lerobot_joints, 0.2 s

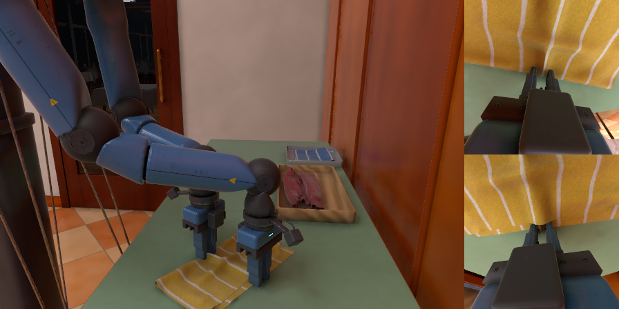R joints -14 20 60 0 -80 -134, 528 -103 14, 0 0 -100, 53 85 0, 20. L joints -37 8 77 0 -84 5, 395 -25 15, 0 0 -100, -53 -85 0, 22. Torso joints 756. Base. Camera 559 -714 468, -13 95 -29, 99 14 -1
{"right_j1.pos": -13.9, "right_j2.pos": 19.7, "right_j3.pos": 59.8, "right_j4.pos": 0.2, "right_j5.pos": -79.6, "right_j6.pos": -134.4, "right_grip.pos": 21, "left_j1.pos": -37.2, "left_j2.pos": 7.6, "left_j3.pos": 76.8, "left_j4.pos": 0.2, "left_j5.pos": -84.5, "left_j6.pos": 5.4, "left_grip.pos": 23, "t1.pos": 756.3, "forward.pos": 0.0, "left.pos": 0.0, "turn_left.pos": 0.0}

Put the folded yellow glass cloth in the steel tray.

{"right_j1.pos": -13.9, "right_j2.pos": 19.7, "right_j3.pos": 59.5, "right_j4.pos": 0.2, "right_j5.pos": -79.3, "right_j6.pos": -134.4, "right_grip.pos": 21, "left_j1.pos": -37.2, "left_j2.pos": 7.6, "left_j3.pos": 76.7, "left_j4.pos": 0.2, "left_j5.pos": -84.4, "left_j6.pos": 5.4, "left_grip.pos": 20, "t1.pos": 756.1, "forward.pos": 0.1, "left.pos": -0.1, "turn_left.pos": 0.0}
